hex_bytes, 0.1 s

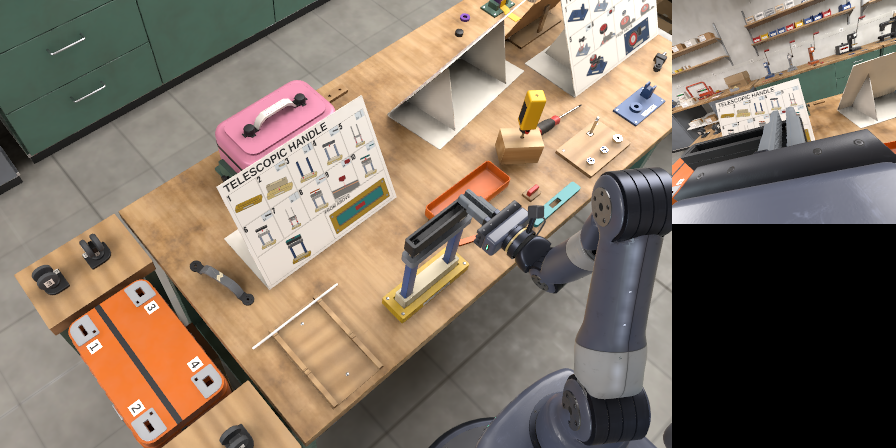R 265 1067 758, -65 0 76, 76 0 65, 10. Base. Camera 2189, 0 84 55, 100 0 0

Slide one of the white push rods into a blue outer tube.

8067FB807800800800D23800800800
